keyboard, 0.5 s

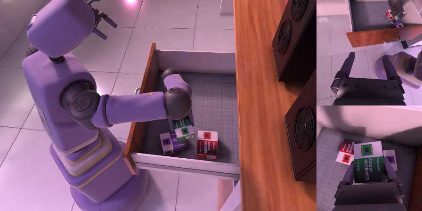R 16 731 416, 17 66 -73, -97 0 -22, 63. L -256 572 780, 73 59 -35, -42 -1 -91, 68. Camera 1405, -8 82 57, 100 10 0

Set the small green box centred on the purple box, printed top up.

R> d2 f2 w2 x1
